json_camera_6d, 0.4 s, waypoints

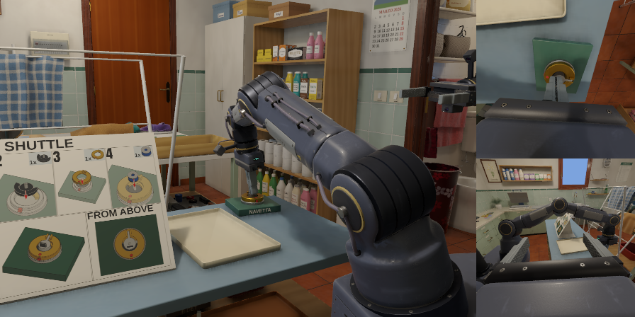R 430 -145 924, -94 12 -33, -35 -25 90, 110. L 45 93 1183, 15 95 26, -37 -19 91, 2. Base. Camera 385, 1 -98 -20
{"right": {"position": [0.430, -0.145, 0.924], "rotation": [-0.027, -0.959, -0.281, -0.347, -0.255, 0.902], "gripper": 0.110}, "left": {"position": [0.045, 0.093, 1.183], "rotation": [-0.916, 0.236, -0.325, -0.371, -0.189, 0.909], "gripper": 0.002}, "base": [0.000, 0.000, 0.000]}

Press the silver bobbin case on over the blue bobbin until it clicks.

{"right": {"position": [0.431, -0.145, 0.923], "rotation": [-0.027, -0.959, -0.283, -0.347, -0.256, 0.902], "gripper": 0.110}, "left": {"position": [0.045, 0.100, 1.184], "rotation": [-0.916, 0.235, -0.325, -0.371, -0.190, 0.909], "gripper": 0.000}, "base": [0.000, 0.000, 0.000]}
